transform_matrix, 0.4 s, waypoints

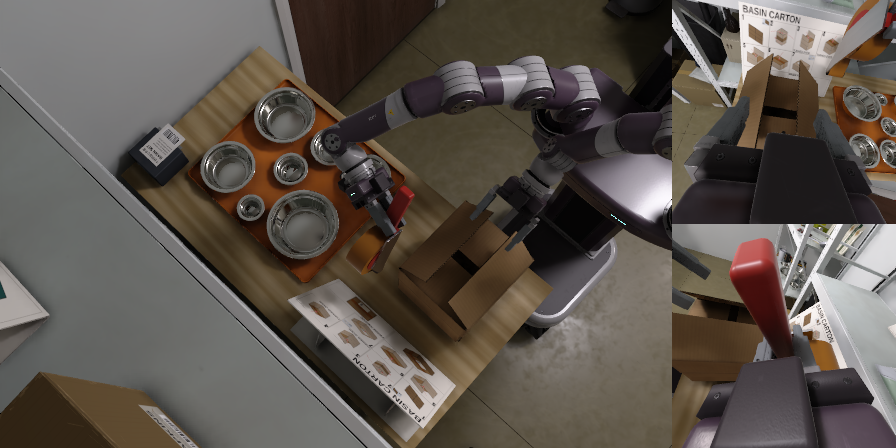R 548 -263 1250, 19 92 -35, 87 0 48, 26. L 386 -110 1185, 84 -1 -54, -1 -100 0, 94. Base. Camera 877 25 2649, -17 -26 -95, -71 70 -7
right matrix: -0.447 0.875 0.186 0.548 0.393 0.005 0.920 -0.263 0.804 0.484 -0.346 1.250; gripper: 0.026
left matrix: 0.538 -0.008 0.843 0.386 -0.006 -1.000 -0.006 -0.110 0.843 -0.002 -0.538 1.185; gripper: 0.094
base: 0.000 0.000 0.000

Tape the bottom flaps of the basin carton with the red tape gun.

right matrix: -0.453 0.871 0.189 0.548 0.390 0.003 0.921 -0.267 0.802 0.491 -0.341 1.250; gripper: 0.000
left matrix: 0.537 -0.008 0.843 0.386 -0.009 -1.000 -0.003 -0.114 0.843 -0.006 -0.538 1.185
base: 0.000 -0.001 0.000
